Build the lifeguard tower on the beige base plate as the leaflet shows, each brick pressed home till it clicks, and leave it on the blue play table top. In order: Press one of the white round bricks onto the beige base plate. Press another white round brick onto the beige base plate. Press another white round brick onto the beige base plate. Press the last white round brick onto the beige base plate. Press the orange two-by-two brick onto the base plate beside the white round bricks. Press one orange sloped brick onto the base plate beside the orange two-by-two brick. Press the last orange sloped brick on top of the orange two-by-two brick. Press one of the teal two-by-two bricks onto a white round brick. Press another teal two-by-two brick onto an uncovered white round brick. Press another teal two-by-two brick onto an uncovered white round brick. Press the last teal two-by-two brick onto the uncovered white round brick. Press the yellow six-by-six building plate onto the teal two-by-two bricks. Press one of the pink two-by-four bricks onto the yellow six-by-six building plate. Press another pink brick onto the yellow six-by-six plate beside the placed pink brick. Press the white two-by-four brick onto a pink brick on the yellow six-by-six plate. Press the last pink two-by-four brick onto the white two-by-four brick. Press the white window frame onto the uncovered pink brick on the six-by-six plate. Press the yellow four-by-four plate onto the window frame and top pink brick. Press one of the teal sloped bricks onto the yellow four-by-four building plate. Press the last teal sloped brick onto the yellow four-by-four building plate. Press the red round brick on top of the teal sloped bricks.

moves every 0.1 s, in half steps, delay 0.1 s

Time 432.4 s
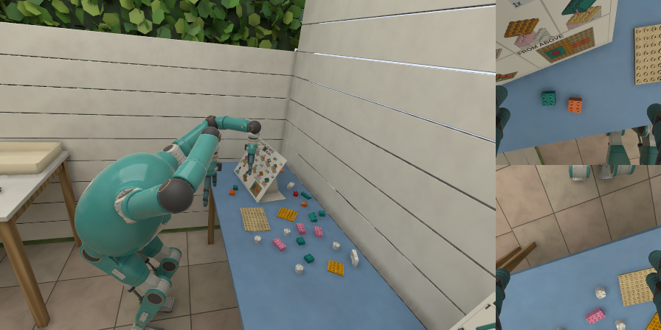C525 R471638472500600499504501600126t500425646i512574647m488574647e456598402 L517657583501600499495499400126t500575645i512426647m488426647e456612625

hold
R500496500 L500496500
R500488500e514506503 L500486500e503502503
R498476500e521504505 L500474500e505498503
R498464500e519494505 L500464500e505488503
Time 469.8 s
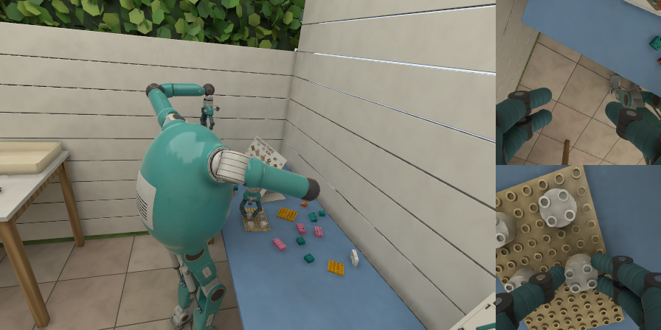C525 R519699525500600500400500510023t500480645i512520646m488521646e568625471 L447624640501600500562499422050t500534646i512467647m488467647e379571609

R500508500
R500510500
R502514499t500514495i500490497m500488496
R500518497t500516494i500489497m500486496
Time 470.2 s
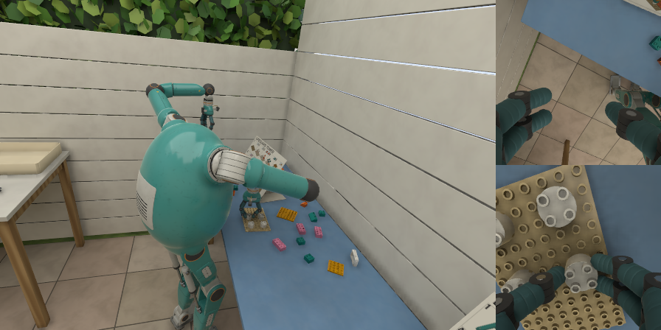C525 R519700525500600500400500509023t500480645i512519646m488521646e568626471 L447624639501600500562499422050t500534646i512467647m488467647e379571609

R500518497t500518493i500487496m500485495
R500514497t500519492m500484495
R500514497
Rt500518493
R500514497
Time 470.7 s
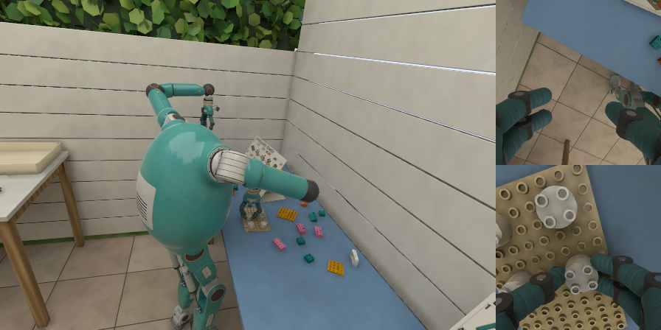C525 R519701525500600501400500509022t500481645i512519646m488521646e568626470 L447624639501600500562499422050t500534646i512467647m488467647e379571609

R500512497
R500506497
R500500500500500500500t500514495i500490497m500489497
Rt500505498i500496499m500496499
Rt500499500i500501500m500501500
Rt500498500i500502500m500502500
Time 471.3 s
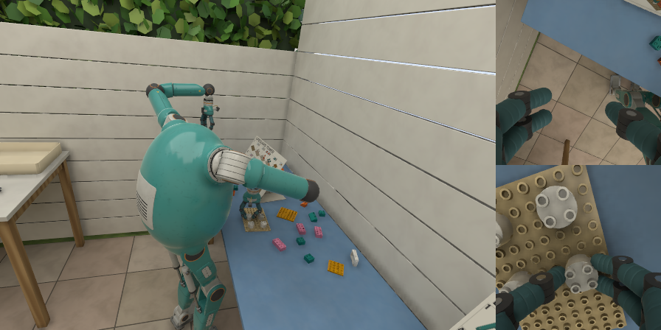C525 R519701525499600501400499509023t500480645i512520646m488522646e568626470 L447624640501600500562499422050t500534646i512467647m488467647e379571609

Rt500497500i500503500m500503500
Rt500496500i500504500m500504500
Rt500492500i500507500m500506500
Rm500504500
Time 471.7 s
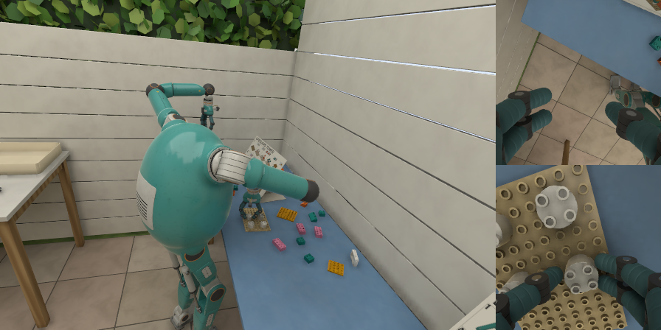C525 R519701525500600501400500509032t500476645i512524646m488526647e568626470 L447624640501600500562499422050t500534646i512467647m488467647e379571609

hold
hold
R500494500
R500468500
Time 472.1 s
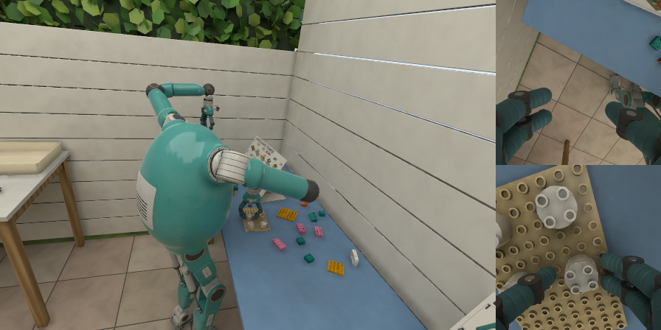C525 R519701525500600501400500509041t500470645i512529646m488529647e568626470 L447624640501600500562499422050t500534646i512467647m488467647e379571609

R498442504
R487426529500498500500
R474426556500496500500t500498500i500502500m500502500e492458570
R463438579499496498500e478466590
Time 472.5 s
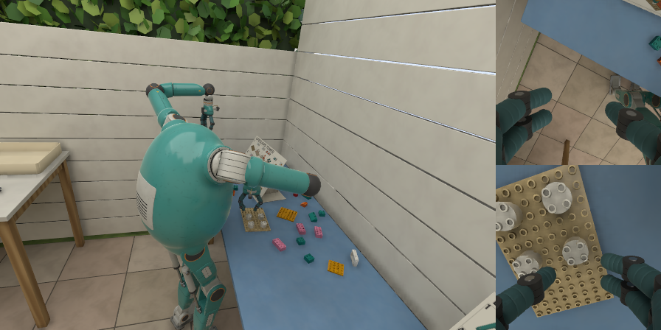C525 R517689529500600501400499508042t500470645i512529646m488529647e569621473 L447624639501600500562500422050t500534646i512467647m488467647e379571609

R460452591497496500500
R459468596498496501500
R457480600500496500500
R457490600
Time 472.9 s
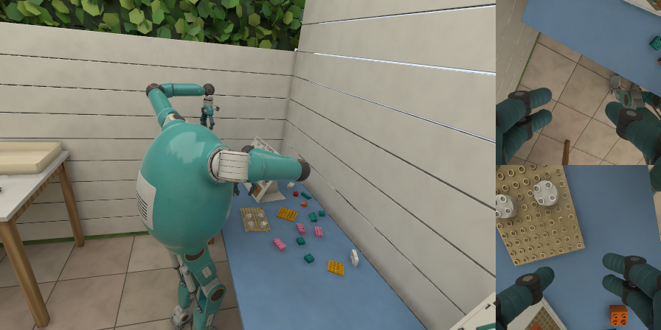C525 R508679548500600500400500505045t500468645i512531646m488531647e562615493 L447624640501600500562500422050t500534646i512467647m488467647e379571609

R456496603502496499500
R458504602
R458510599501496502500
R461522593503496500500
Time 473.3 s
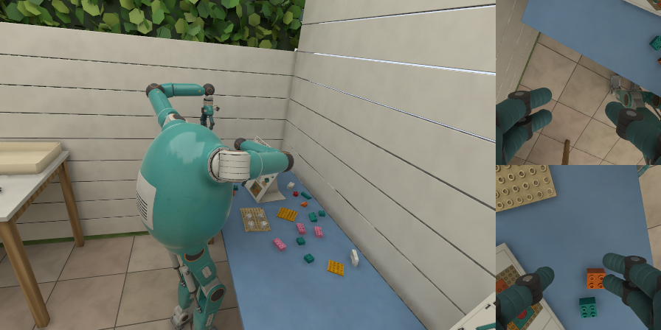C525 R499679570500600499400500503045t500468645i512531646m488531647e548614510 L447624640501600500562500422050t500534646i512467647m488467647e379571609

R466538579502496499500
R480552547
R492558520
R501540504
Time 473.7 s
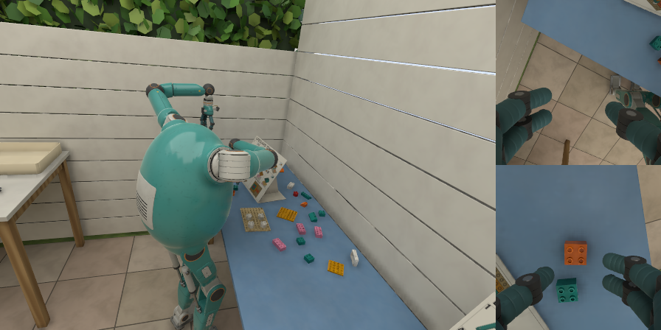C525 R493688584500600499400500501045t500468645i512531646m488531647e532617521 L447624640501600500562500422050t500534646i512467647m488467647e379571609

hold
R502502499
hold
hold
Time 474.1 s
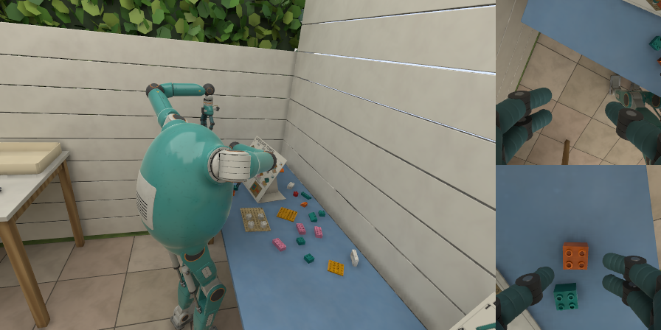C525 R493691584500600500400500501045t500468645i512531646m488531647e530620521 L447624640501600500562499422050t500534646i512467647m488467647e379571609

hold
R504524499500508500500
R507546500500514500500
R506554501500512500500
R501546502t500504500i500496500m500496500
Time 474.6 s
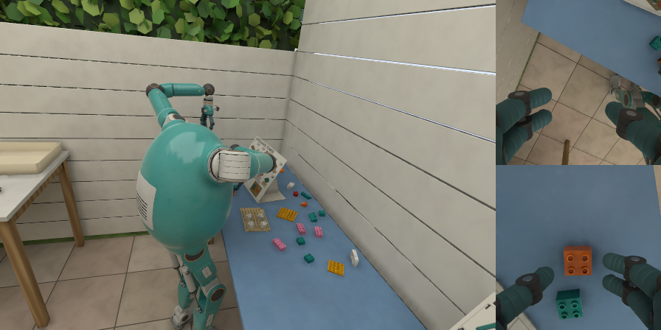C525 R494696584500600500400500506045t500468645i512531646m488531647e529623520 L447624639501600500562499422050t500534646i512467647m488467647e379571609

R500528500m500495500
R500508500t500504500i500496500m500495500
Rt500504500i500496500m500495500
Rt500504500i500496500m500495500
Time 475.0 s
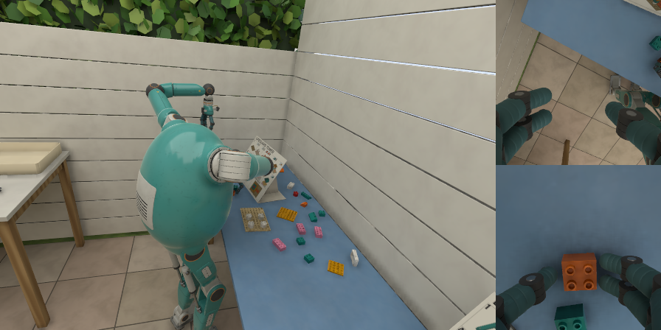C525 R494702584500600500400500508037t500472645i512527646m488526647e527626520 L447624640501600500562499422050t500534646i512467647m488467647e379571609

Rt500504500i500496500m500495500
Rt500504500i500496500m500495500
Rt500499500i500496500m500499500
Rt500501500i500501500m500499500
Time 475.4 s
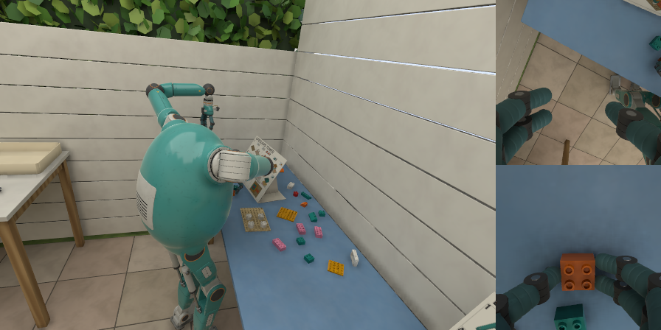C525 R494702584500600500400500508029t500476645i512523646m488522647e527626520 L447624640501600500562499422050t500534646i512467647m488467647e379571609

Rt500507498i500496499m500494498
Rt500515495i500492497m500490496
Rt500518493i500487496m500486495
R502494499500502500500t500516494
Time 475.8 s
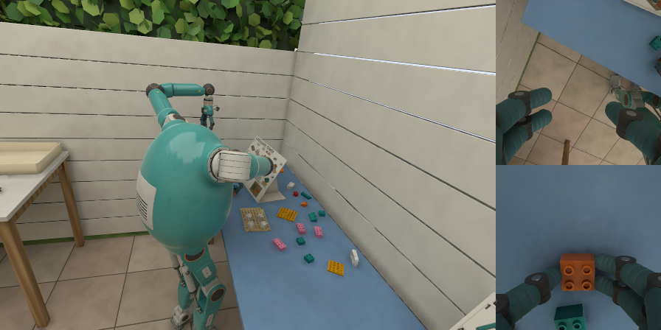C525 R494702584500600500400500508027t500477645i512522646m488521646e527626520 L447624640501600500562499422050t500534646i512467647m488467647e379571609

R502466496500508500500e519478499
R506436488500518500500e536464496
R525426460500540500500e566466475
R544434428498560501500e589478448
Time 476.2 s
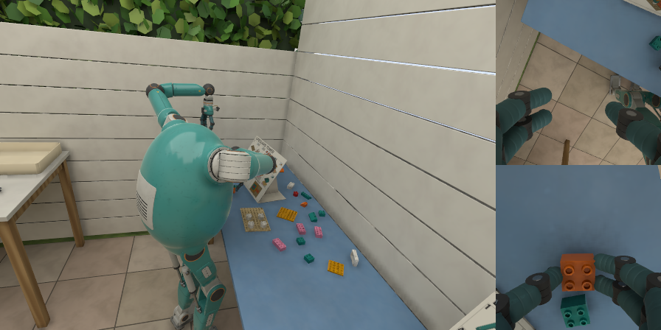C525 R495695583500600500401500514026t500478645i512522646m488521646e531622520 L447624640501600500562499422050t500534646i512467647m488467647e379571609

R558448409498568501500e596488428
R561466399498568501500
R564480394498570501500
R565490396498570501500
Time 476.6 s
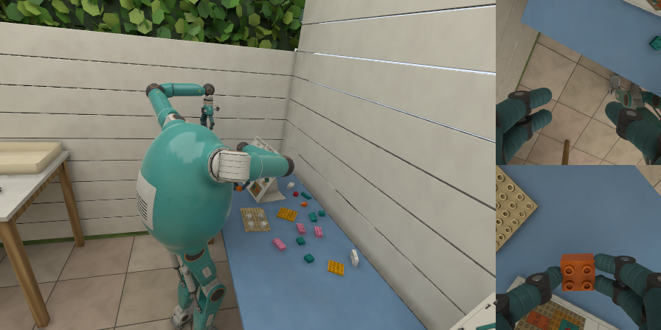C525 R506683565500600501418500557026t500478645i512522646m488521646e551619506 L447624639501600500562499422050t500534646i512467647m488467647e379571609

R567504395498572501500
R565518399498570501500
R554536414498564501500
R540550436497554500500
